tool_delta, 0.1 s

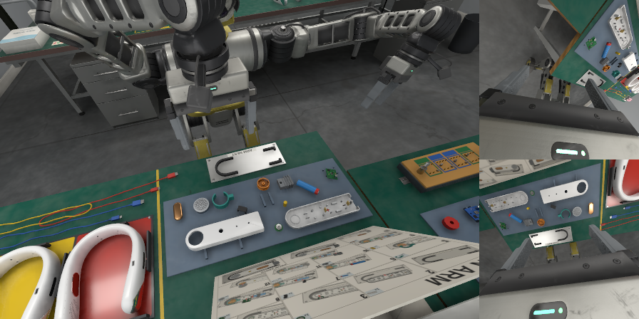R -57 276 290, 0 100 0, -96 0 -27, 110. L 365 414 538, -39 91 -14, -70 -39 -59, 110. Base. Camera 1325, -5 77 63, 100 6 0

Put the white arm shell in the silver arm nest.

R500500500 L501522516505498510500 B500500500
